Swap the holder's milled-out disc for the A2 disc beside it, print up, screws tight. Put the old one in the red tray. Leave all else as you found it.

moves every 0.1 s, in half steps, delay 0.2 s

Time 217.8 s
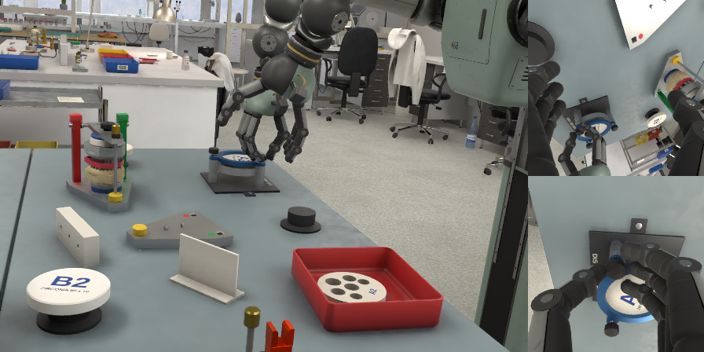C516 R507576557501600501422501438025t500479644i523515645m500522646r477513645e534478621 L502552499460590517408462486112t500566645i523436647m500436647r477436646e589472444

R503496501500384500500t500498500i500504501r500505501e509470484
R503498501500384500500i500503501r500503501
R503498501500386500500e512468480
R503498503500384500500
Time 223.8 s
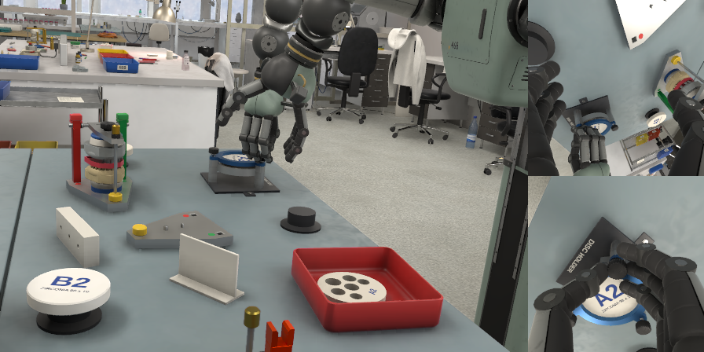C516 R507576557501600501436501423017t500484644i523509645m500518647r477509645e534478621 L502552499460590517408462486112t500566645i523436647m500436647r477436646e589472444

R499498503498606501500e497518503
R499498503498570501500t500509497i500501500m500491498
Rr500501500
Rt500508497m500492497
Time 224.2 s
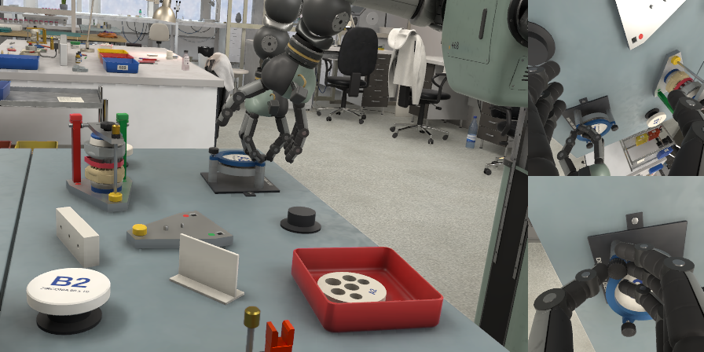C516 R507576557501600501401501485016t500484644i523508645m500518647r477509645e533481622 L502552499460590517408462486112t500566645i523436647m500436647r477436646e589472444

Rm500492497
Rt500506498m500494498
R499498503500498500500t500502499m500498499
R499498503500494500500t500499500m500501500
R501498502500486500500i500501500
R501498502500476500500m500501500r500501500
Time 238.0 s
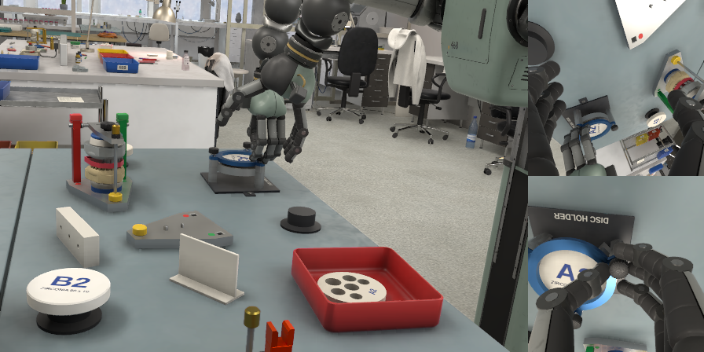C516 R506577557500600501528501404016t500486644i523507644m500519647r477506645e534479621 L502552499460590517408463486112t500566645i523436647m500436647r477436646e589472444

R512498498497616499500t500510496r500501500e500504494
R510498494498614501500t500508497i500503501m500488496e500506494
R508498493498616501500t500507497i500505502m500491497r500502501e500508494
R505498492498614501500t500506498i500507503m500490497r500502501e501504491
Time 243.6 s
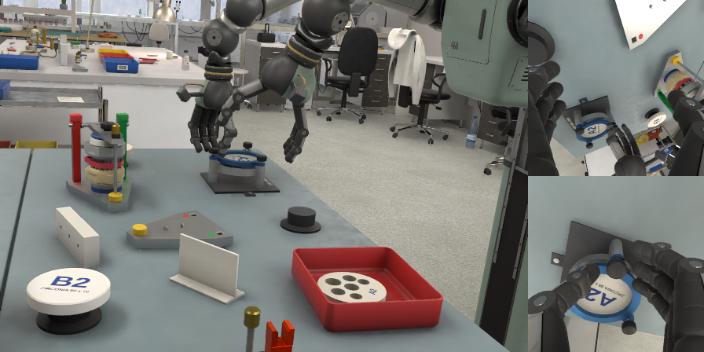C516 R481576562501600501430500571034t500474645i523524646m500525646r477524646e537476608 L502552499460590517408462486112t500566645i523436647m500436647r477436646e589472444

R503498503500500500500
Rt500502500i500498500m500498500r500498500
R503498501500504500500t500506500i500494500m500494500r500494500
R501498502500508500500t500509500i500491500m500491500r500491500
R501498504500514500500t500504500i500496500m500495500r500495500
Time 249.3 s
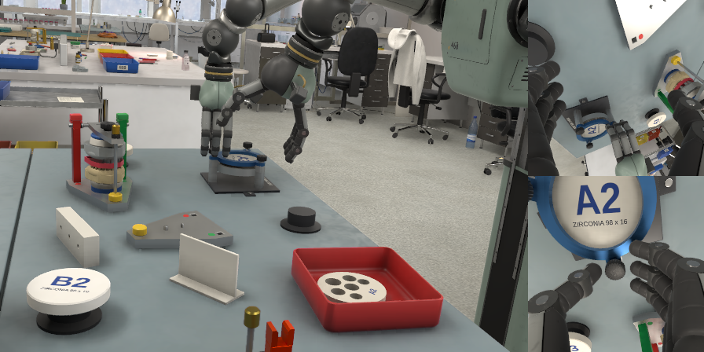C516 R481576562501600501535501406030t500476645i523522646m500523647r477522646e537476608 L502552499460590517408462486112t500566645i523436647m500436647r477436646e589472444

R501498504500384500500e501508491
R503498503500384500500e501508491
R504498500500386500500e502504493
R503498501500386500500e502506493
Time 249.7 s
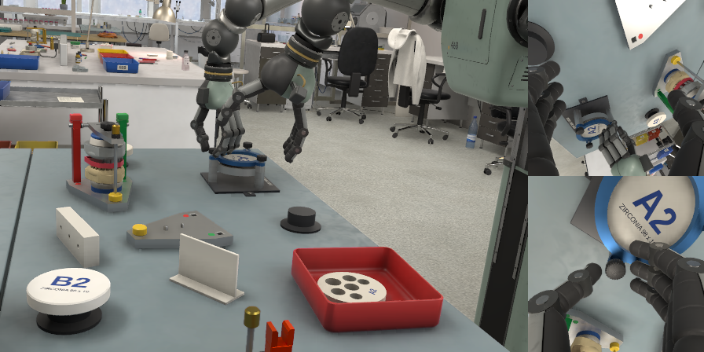C516 R481576562501600501595499467030t500476645i523523646m500523647r477522646e537477608 L502552499460590517408462486112t500566645i523436647m500436647r477436646e589472444

R503498503500384500500e501508491
R503498503500386500500e500510494
R501498504500386500500e500506496
R503500503500384500500e502504493
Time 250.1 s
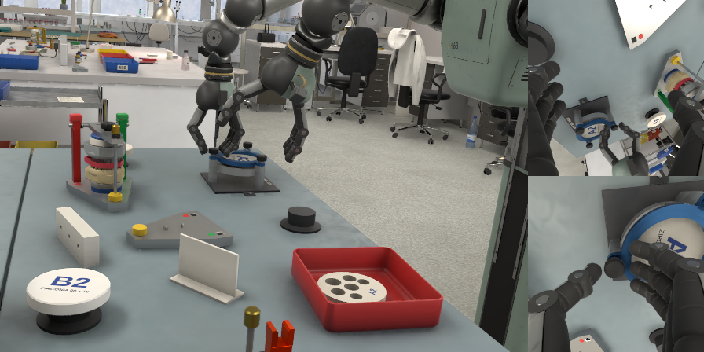C516 R481576562501600501587498550030t500476645i523523646m500523647r477522646e537477608 L502552499460590517408462486112t500566645i523436647m500436647r477436646e589472444

R503498503500384500500e500506496
R503498503500384500500e500506496
R503498503500384500500e502504493
R503498503500386500500e502502493
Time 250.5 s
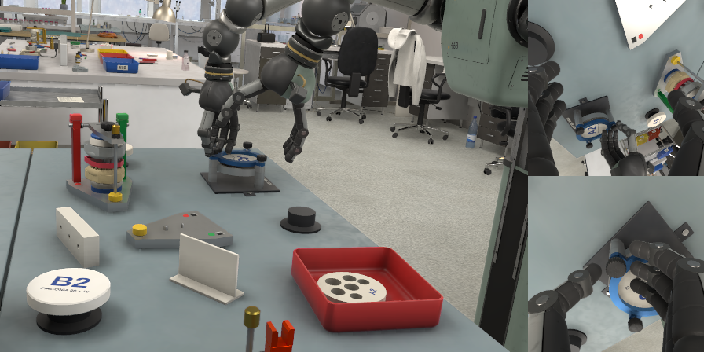C516 R481576562501600501517499599030t500476645i523523646m500523647r477522646e537477608 L502552499460590517408462486112t500566645i523436647m500436647r477436646e589472444

R503498503500384500500
R503498501500384500500
R503498501500400500500
R503498503499442498500
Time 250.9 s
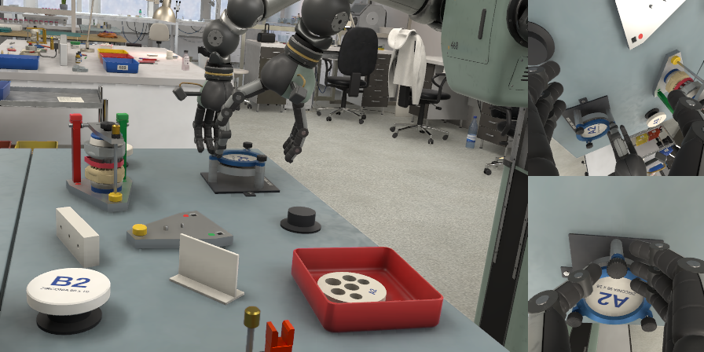C516 R481576562501600501436499577030t500476645i523523646m500523647r477522646e538473607 L502552499460590517408462486112t500566645i523436647m500436647r477436646e589472444

hold
hold
R503498503498504501500
R503500503499506503500t500504500i500496500m500496500r500497500
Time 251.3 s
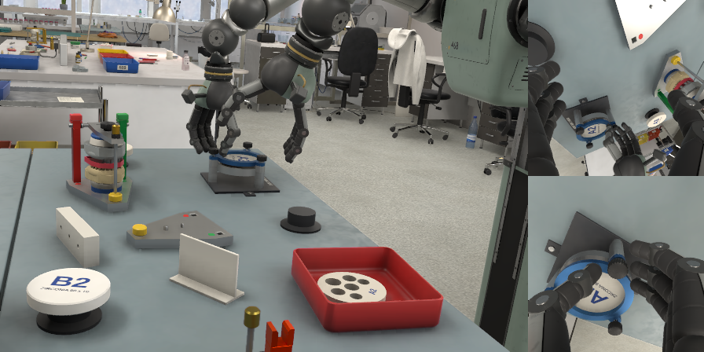C516 R481576562501600501418501558030t500476645i523523646m500523647r477522646e539472606 L502552499460590517408462486112t500566645i523436647m500436647r477436646e589472444

R501500504501512502500m500495500r500496500
R501500504500522500500t500504500i500496500
R501498504498546501500t500504500i500495500m500495500r500496500e493526503
R501498504498570501500t500504500m500495500r500496500e488542509
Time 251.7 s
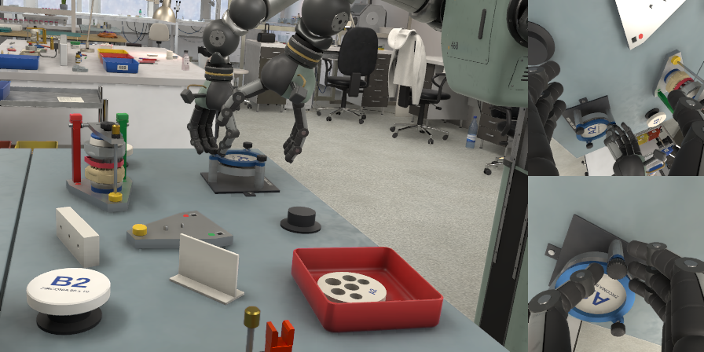C516 R481576562501600501424500565023t500479645i523519646m500519647r477519646e538472607 L502552499460590517408462486112t500566645i523436647m500436647r477436646e589472444

R502500506500592500500t500504500i500496500m500499500r500496500
R504500505500606500500t500504499i500499500m500497499r500499500e494544496
R503498503501612502500t500514494i500494498m500492497r500495498
R502500506500612500500t500522489i500490496m500487495r500491496
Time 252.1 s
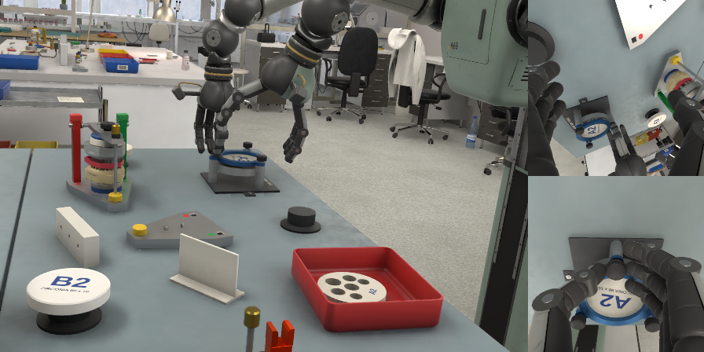C516 R481576562500600501479500598019t500481645i523515646m500518647r477515646e536480609 L502552499460590517408462486112t500566645i523436647m500436647r477436646e589472444

R502498506500614500500t500519491i500492497r500492497
R502498506500612500500t500518492i500494498m500486495r500494498e501514487
R505498507500612500500t500516493
R505496507501610502500t500514494i500499500r500499500e502504489
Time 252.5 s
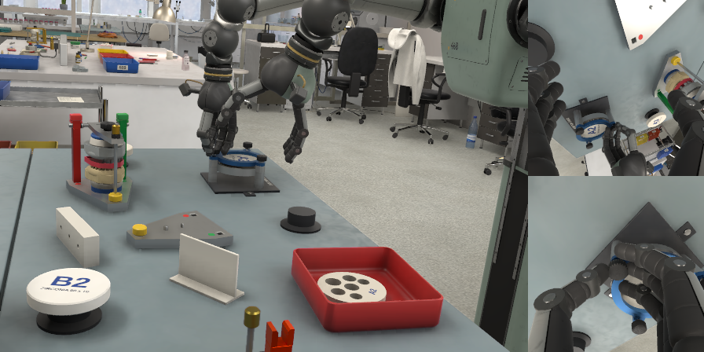C516 R480577561501600501560499580016t500485643i523507643m500518647r477508643e536485608 L502552499460590517408462486112t500566645i523436647m500436647r477436646e589472444

R507498506498614501500t500513495i500501501m500487496r500501501e502504495
R507498506498612501500t500511496i500502501r500502501e502500495
R506498504500610500500t500511496i500503501m500488496r500503501e500506489
R506498504500612500500t500509497m500489497e503510486
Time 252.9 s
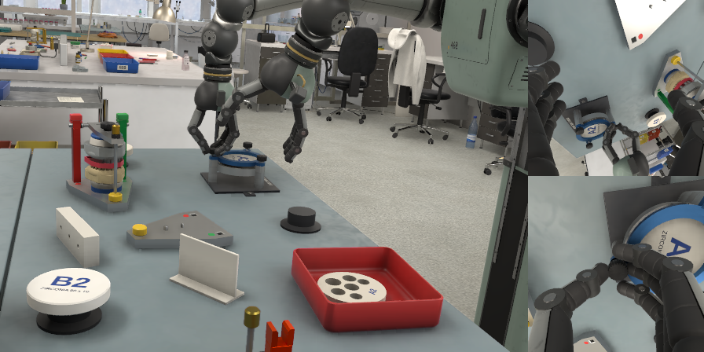C516 R480577562501600501600499509016t500484644i523506644m500518647r477507643e536485608 L502552499460590517408462486112t500566645i523436647m500436647r477436646e589472444

R505498502498614501500t500509497i500503501m500490497r500502501e502508493
R505498502498612501500t500508497r500502501e503502492
R505498502500612500500e500504489
R505498502501612502500t500507497e503504490
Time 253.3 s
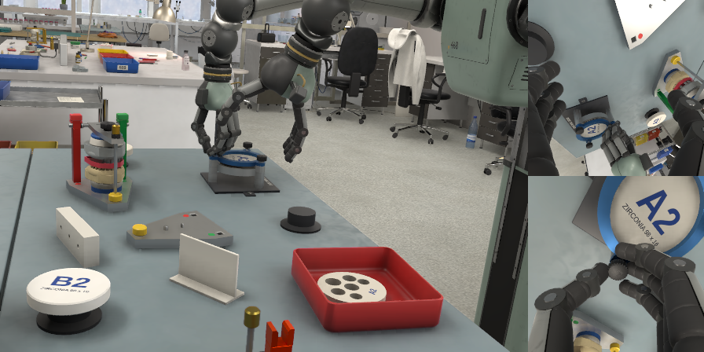C516 R481576562501600501572500431016t500484644i523509645m500518647r477510644e536485608 L502552499460590517408462486112t500566645i523436647m500436647r477436646e589472444

R503498503501612502500m500490497e501506491
R503498501498614501500i500501500r500501500e500506494
R503498501498612501500i500500501e503506490
R503498503498612501500t500508497r500500501e502506495
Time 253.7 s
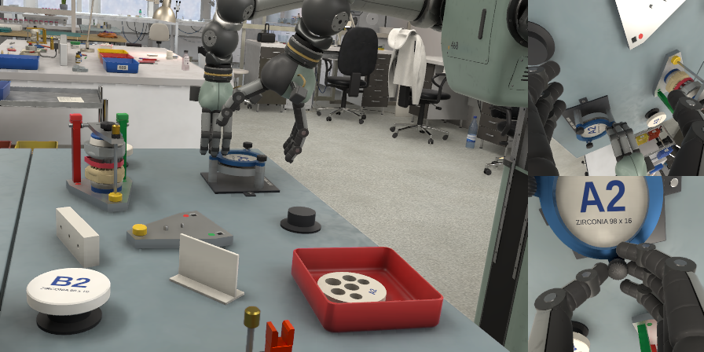C516 R481576562501600501496501400017t500484644i523510645m500518647r477511645e536485608 L502552499460590517408462486112t500566645i523436647m500436647r477436646e589472444

R501498502499612503500e502502495
R501498502498614501500e503502492
R501498504498610501500e502502495
R501498504499612503500
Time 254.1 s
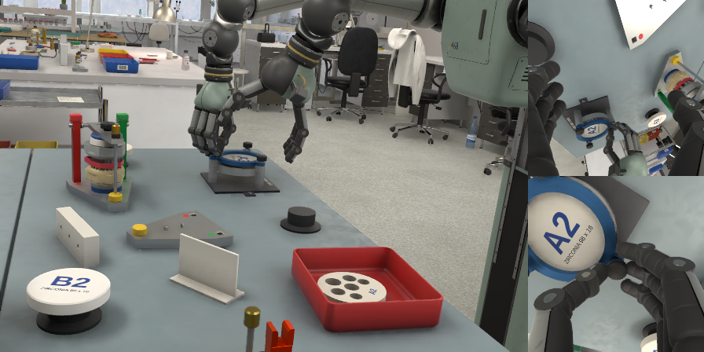C516 R481576562501600501416501445017t500483644i523510646m500517647r477511646e536485609 L502552499460590517408462486112t500566645i523436647m500436647r477436646e589472444

R500498504501612502500t500507498i500501500m500492498
R500498504500606500500r500501500
R500498504500566500500t500506498
Ri500501500m500493498
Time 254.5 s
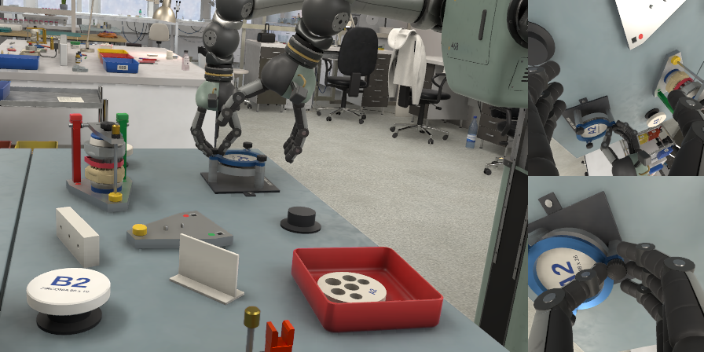C516 R481576562501600501402501520017t500483645i523511646m500517647r477511646e536488608 L502552499460590517408462486112t500566645i523436647m500436647r477436646e589472444

Rt500506498m500494498r500501500
Ri500501500
Rt500505499m500496499
R502498506t500502500m500498500
R504498505499494503500t500499500m500501500
R504498505500486500500
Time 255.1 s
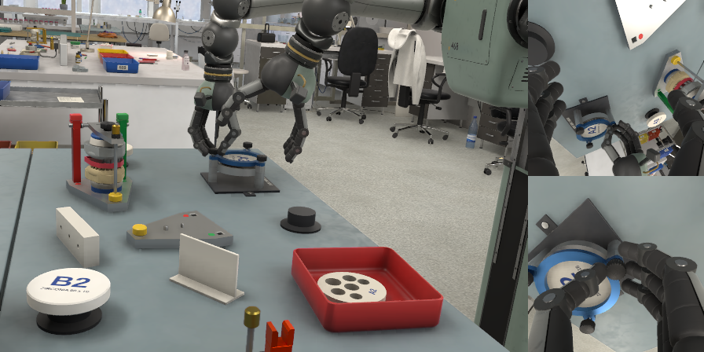C516 R481576562501600501403501524018t500482645i523512646m500517648r477512646e536489608 L502552499460590517408462486112t500566645i523436647m500436647r477436646e589472444

R503498503500476500500i500501500m500501500r500501500e506494487
R504498500500454500500t500499500i500502500m500501500r500502500
R505498502500430500500t500497500i500504500m500503500r500504500e502476495
R505498502500408500500t500493499i500509500m500506499r500508500
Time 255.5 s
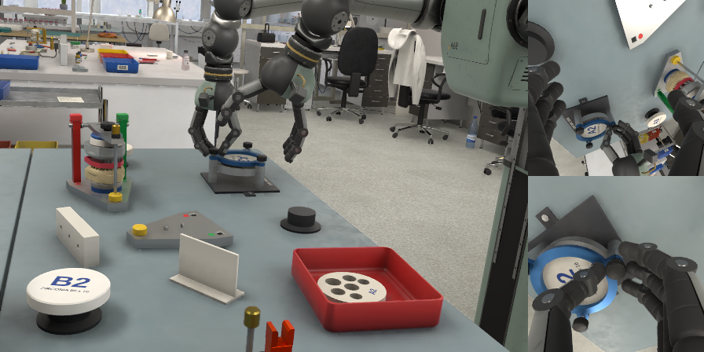C516 R481576562501600501400501504021t500480645i523512646m500518647r477513646e536487608 L502552499460590517408462486112t500566645i523436647m500436647r477436646e589472444

R504496505500392500500t500495500i500509501m500504500r500508501
R503498503499386498500t500497500m500503500
R503498503499386498500m500501500r500504501
R505498502500386500500
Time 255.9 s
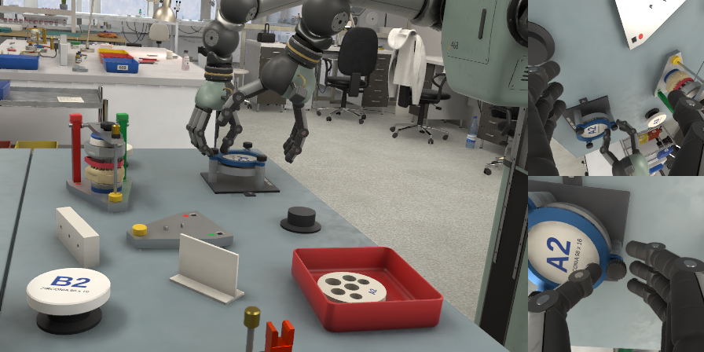C516 R481576562501600501425502434030t500475645i523521646m500523647r477521646e536481608 L502552499460590517408462486112t500566645i523436647m500436647r477436646e589472444

R503498503500386500500i500501500
R503498503500388500500e503502490
R503498503500386500500e500512494
R503500503499386498500e500510494
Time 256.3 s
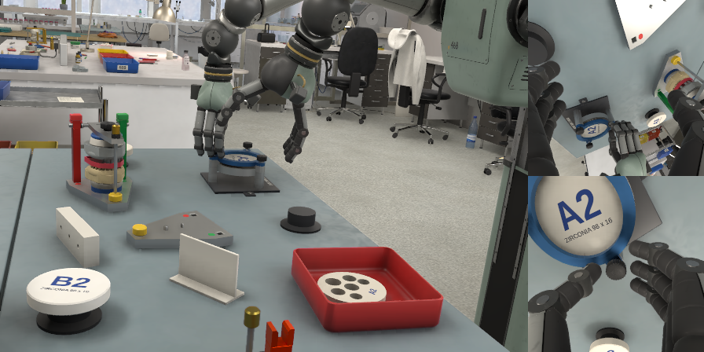C516 R481576562501600501501501400030t500475645i523522647m500523647r477522647e537478608 L502552499460590517408462486112t500566645i523436647m500436647r477436646e589472444

R503498503500388500500e501510491
R503498503500384500500e501512491
R503498503500386500500e502506493
R503498503500386500500e502504493
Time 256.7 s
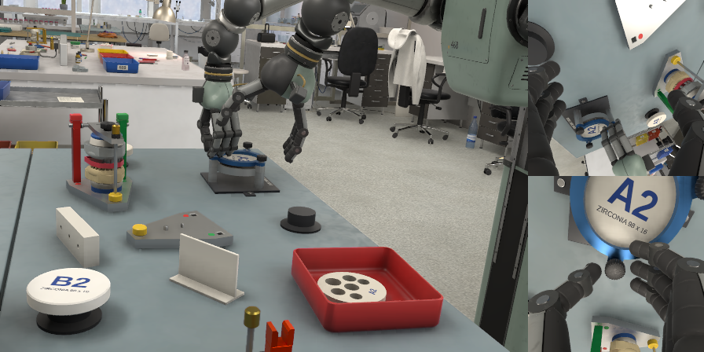C516 R481576562501600501576500435030t500475645i523523647m500523647r477522647e537478608 L502552499460590517408462486112t500566645i523436647m500436647r477436646e589472444

R503498503500388500500e502504493
R503500503500386500500e502504493
R503498503500386500500e500506496
R503498503500388500500e501508491
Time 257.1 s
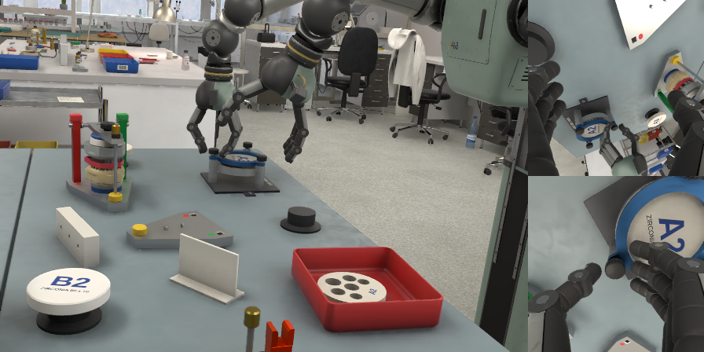C516 R481576562501600501599499516030t500475645i523523647m500523647r477522647e537478608 L502552499460590517408462486112t500566645i523436647m500436647r477436646e589472444

R503498503500388500500e501508491
R503498503500384500500e502504493
R503498503500384500500e502504493
R503498503500384500500e500506496
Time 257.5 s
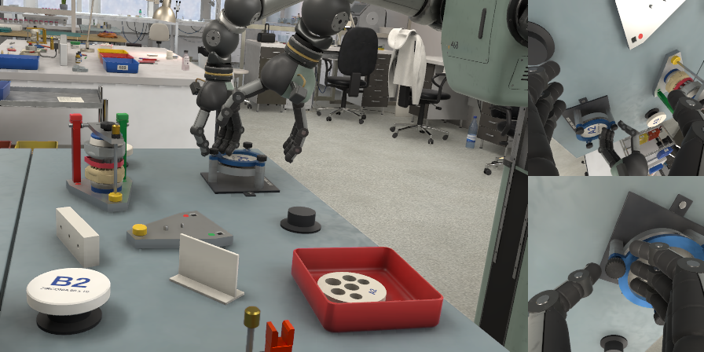C516 R481576562501600501554498584030t500475645i523523647m500523647r477522647e537478608 L502552499460590517408462486112t500566645i523436647m500436647r477436646e589472444

R503498503500388500500e500506496
R503500503500388500500
R503498501500386500500
R504496500500384500500
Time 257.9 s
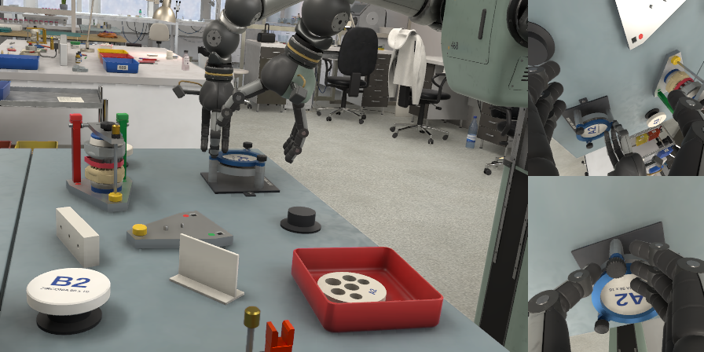C516 R481577562501600501471499596030t500475645i523523647m500523647r477522647e537477608 L502552499460590517408462486112t500566645i523436647m500436647r477436646e589472444

R505496502500394500500
R504498505497432499500
hold
R501500504500498500500
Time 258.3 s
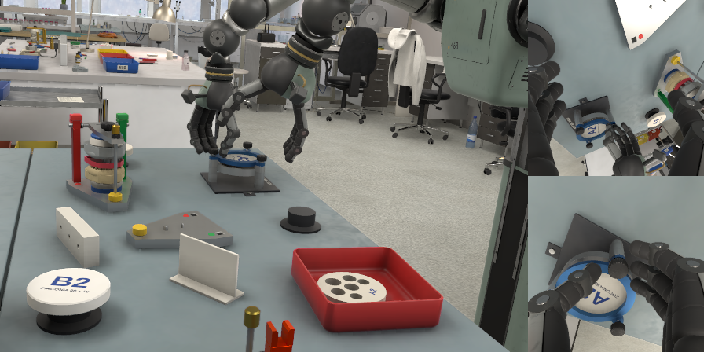C516 R481576562501600501415500553030t500475645i523523647m500523647r477522647e539471607 L502552499460590517408462486112t500566645i523436647m500436647r477436646e589472444

hold
R503498501
Rt500502500i500498500m500497500r500498500
R503498503500502500500t500506500i500495500m500494500r500495500
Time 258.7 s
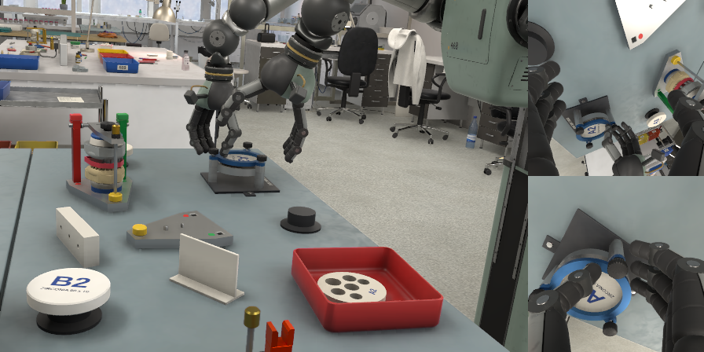C516 R481576562501600501415500552030t500475645i523523647m500523647r477522647e539471606 L502552499460590517408462486112t500566645i523436647m500436647r477436646e589472444

R501498504500506500500r500495500
R501500504498512501500t500506500i500495500m500494500r500495500
R501500504499522503500t500503500i500498500m500499500r500498500
R501500504501546502500t500506497i500497499m500496498r500497499
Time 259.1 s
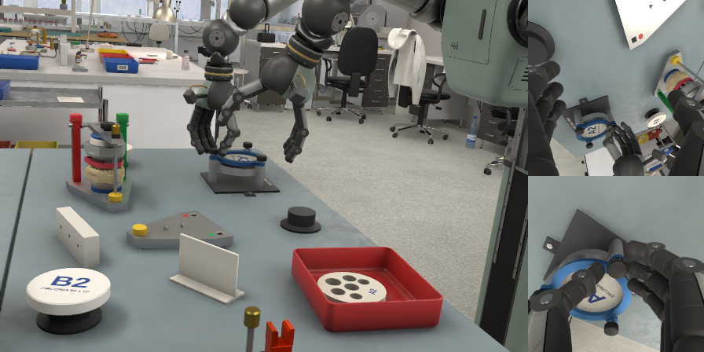C516 R481576562501600501417500556021t500480645i523518647m500519647r477518647e538472607 L502552499460590517408462486112t500566645i523436647m500436647r477436646e589472444

R501498502500570500500t500513495i500495498m500493497r500494498e491540499
R501498504500592500500t500516493i500493497m500490496r500492497
R502498506500608500500t500516493i500493497m500489496r500493497
R500498506500614500500
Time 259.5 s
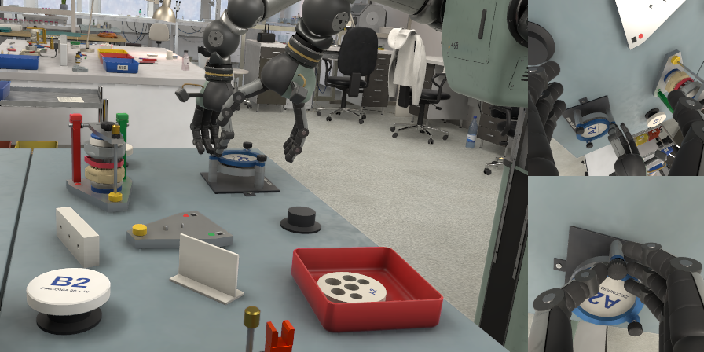C516 R481577562501600501453500588017t500484644i523513645m500518647r477512645e537477608 L502552499460590517408462486112t500566645i523436647m500436647r477436646e589472444

R501498508500614500500t500515494i500496499m500486496r500496499
R503498507501614502500t500514494i500498500r500498500
R503498507501612502500
R504498509498612501500t500512495i500500501m500487496
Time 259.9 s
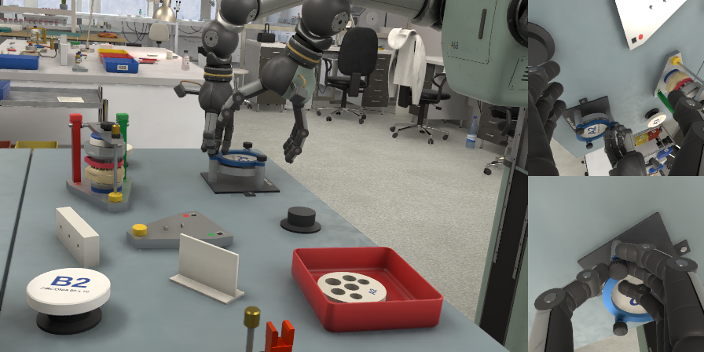C516 R481577561501600501536499593016t500485644i523508643m500518647r477507643e536483608 L502552499460590517408462486112t500566645i523436647m500436647r477436646e589472444

R505498507498614501500t500511496i500501501m500488496r500501501e503512492
R505498507500614500500t500510496i500502501r500502501e500502489
R507498506500612500500t500509497i500502501m500489497r500502501e501502491
R505498507500616500500t500508497i500502501m500490497r500502501e502506489
